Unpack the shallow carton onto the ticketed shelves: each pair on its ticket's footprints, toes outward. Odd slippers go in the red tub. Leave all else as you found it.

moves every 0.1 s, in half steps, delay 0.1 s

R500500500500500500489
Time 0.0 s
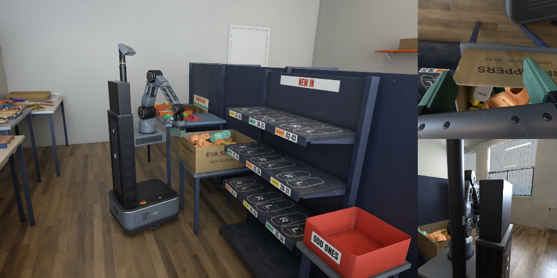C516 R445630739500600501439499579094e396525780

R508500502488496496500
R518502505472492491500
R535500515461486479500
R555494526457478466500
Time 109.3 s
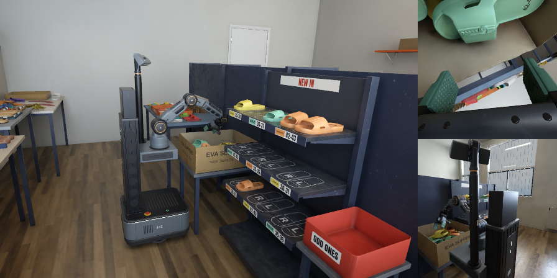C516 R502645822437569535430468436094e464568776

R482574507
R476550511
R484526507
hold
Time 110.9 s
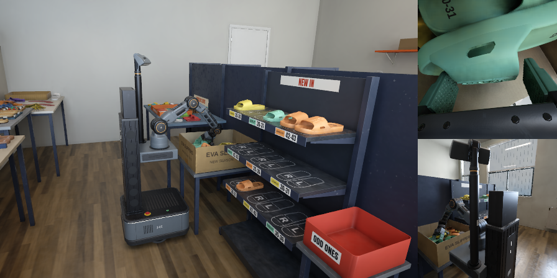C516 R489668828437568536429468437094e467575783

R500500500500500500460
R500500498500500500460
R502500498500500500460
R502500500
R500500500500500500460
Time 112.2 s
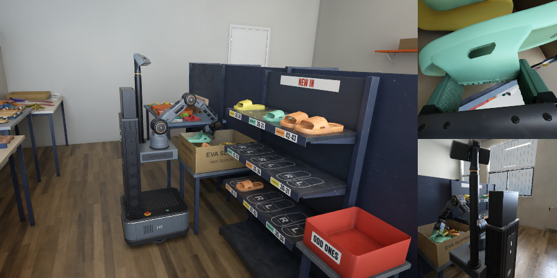C516 R490653827437569536429468437078e462567780

hold
hold
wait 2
R502470500
R504440498
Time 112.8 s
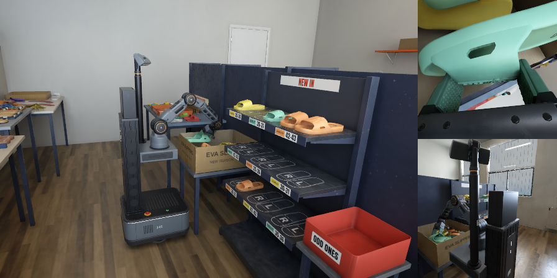C516 R490653827437569536430468437078e462567780

R506420496500502500500
R508414494498504502500
R508406490494508502500
R507402484490514500500
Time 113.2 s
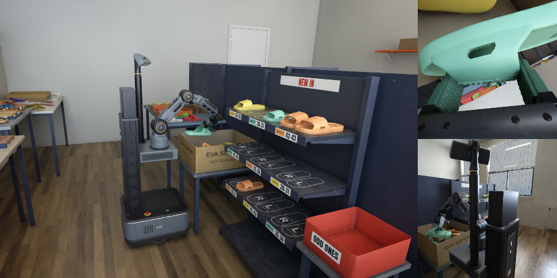C516 R492635826437569536428467439078e457561777

R511408468478536497500
R514420451468556495500
R516430441464568495500
R516438437466572497500
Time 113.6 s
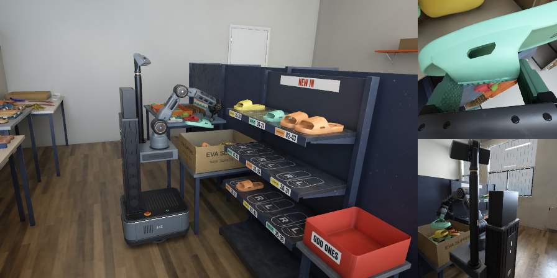C516 R495617818451577541413461471078e447551770

R514444431468574497500
R514450427470574495500
R513456422472576495500
R511464418474576495500
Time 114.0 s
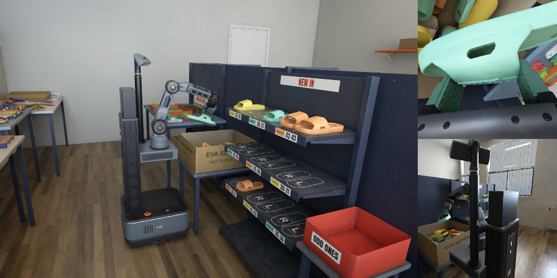C516 R498605803478589541412464531078e432543761

R509472412472576495500
R507480408472576495500
R505486406470574493500
R503492402470574493500
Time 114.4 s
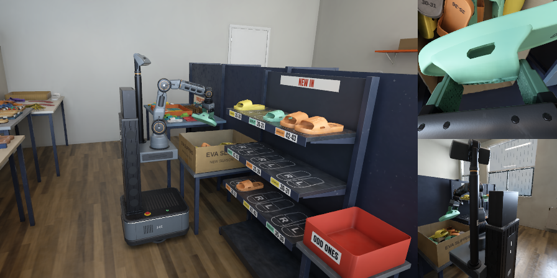C516 R500600784502596527443479580078e418539756

R503496400470574491500
R503498398468572487500
R502500396467570483500
R502502394469568479500
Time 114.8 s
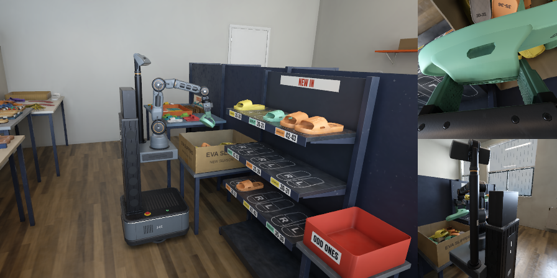C516 R500599762518598498493503600078e409538754

R500504390471566475500
R500506388473564471500
R498510386475560465500
R494514386477556463500
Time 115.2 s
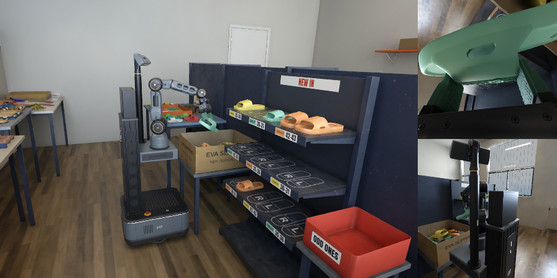C516 R500600738529590467543519588078e404538754

R490522386481552459500
R488530388487546456500
R486544396493540456500
R487556410499534458500
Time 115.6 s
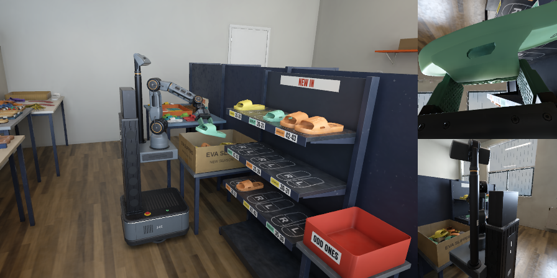C516 R498606713538574444577508563078e401538755

R494568434507524464500
R501572460515516471500
R516558487513510484500
R528538505508506492500
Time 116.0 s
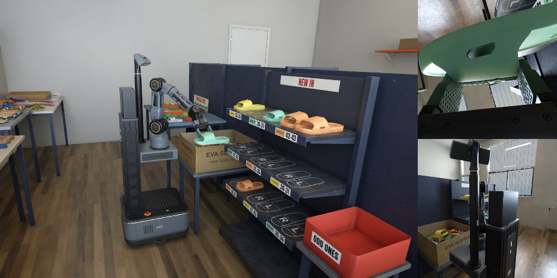C516 R497620701545568442586484549078e407538754

R522520509
hold
hold
hold
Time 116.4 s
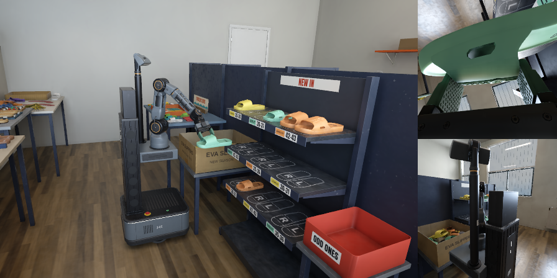C516 R501623702545568442587482547078e414539752

R526500511
R557502524
R581508533
R591506537500498498500
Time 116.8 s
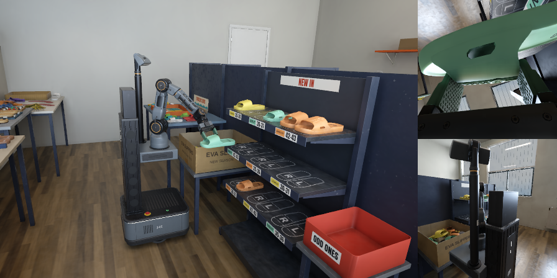C516 R509624706545568442587482546078e418539751

R595506541
R595506541
R595506541
R595506541502500498500
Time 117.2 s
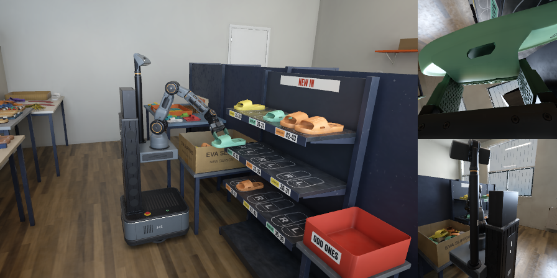C516 R529625714546568442586482547078e435543750

R593506541
R591504539
R585504535
R577504531
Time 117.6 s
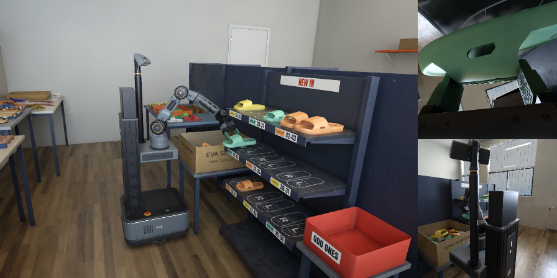C516 R549627723546568443586481547078e450551752

R561510526
R545514518
R528512511
R516506505500500498516
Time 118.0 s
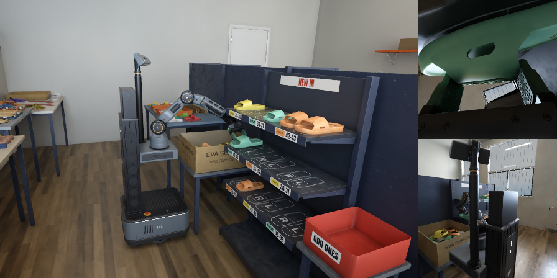C516 R561629728546568443586481547078e461560755

R508502504
hold
hold
hold
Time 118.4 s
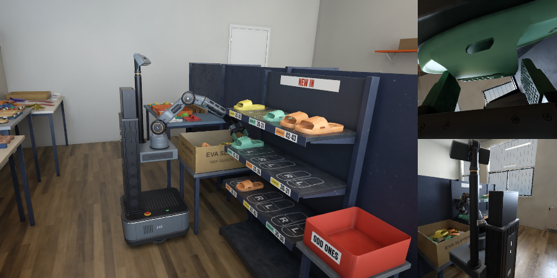C516 R563630728546568443586480547092e463561755

hold
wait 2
R484484513
R469468523
R450468512
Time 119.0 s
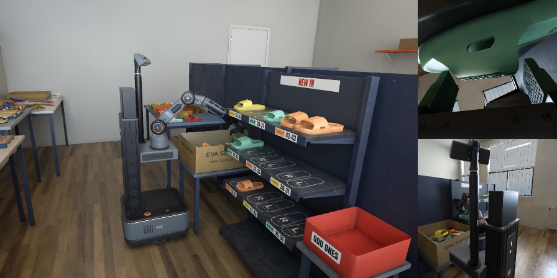C516 R562629729546568443586481547094e462560755

R436482488
R417492471
R405494471500502502500
R410490501502504508500
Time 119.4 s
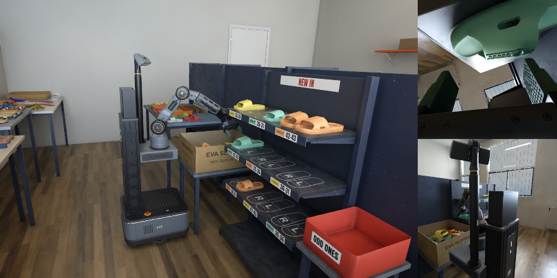C516 R548624728547568443586480547094e450551755

R427484538505504516500
R467484583509506522500
R506486612515506526500
R524492627519504529500
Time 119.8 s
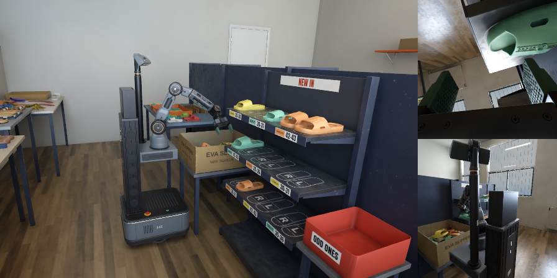C516 R533621735539573444589487544094e440545757

R526492627519500529500
R524494627521496527500
R522496627525494527500
R518496625527490527500
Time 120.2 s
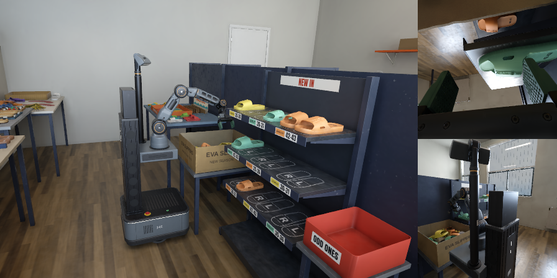C516 R538619762522586455591499542094e449551764

R518498625527484527500
R516502626527478525500
R512512626527474523500
R510532622527474519500
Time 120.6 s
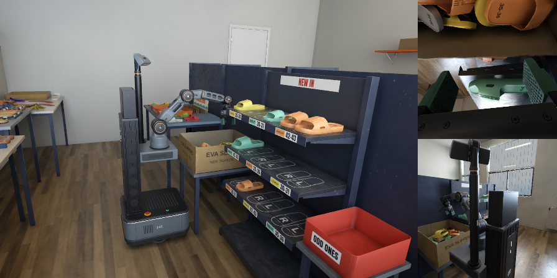C516 R542618788508596473585508552094e459561773

R512556614525474517500
R513590592518478511500
R512614566512484506500
R507618542508490504500
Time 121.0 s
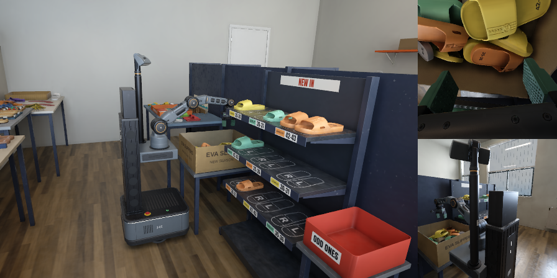C516 R544630811499599490573508567094e468575781

R505612524
R502592510504498500500
R500568504
R500536500
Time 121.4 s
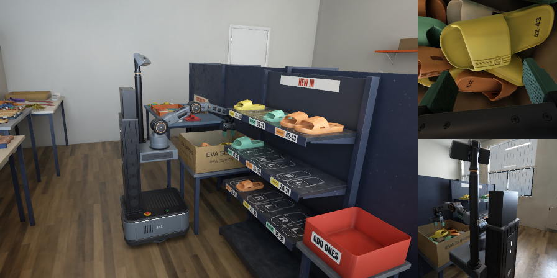C516 R545653817497600493570507571094e472585785

R500512500
hold
hold
R498522502
